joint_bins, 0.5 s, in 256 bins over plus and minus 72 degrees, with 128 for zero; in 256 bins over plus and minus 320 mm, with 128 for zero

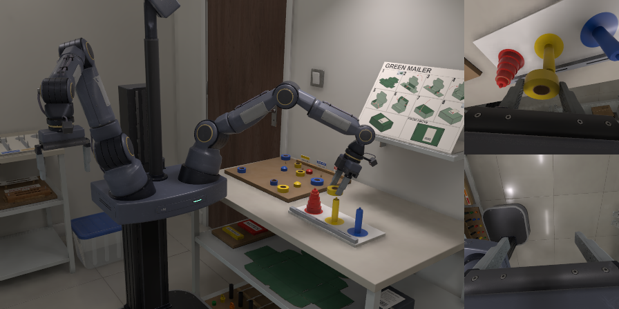R joints 33 -10 3 102 -17 78 -28, 282 -429 326, 0 0 -100, 0 -100 0, 110. L joints 26 48 -20 55 9 89 23, 473 476 136, -19 -36 -91, 89 -46 -1, 57. Torso joints 540. Base. Camera 1526 -768 754, -77 56 -30, 59 81 1

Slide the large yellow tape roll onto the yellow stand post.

128 128 128 128 128 128 128 255 128 131 129 124 128 129 129 109 128 128 128 128
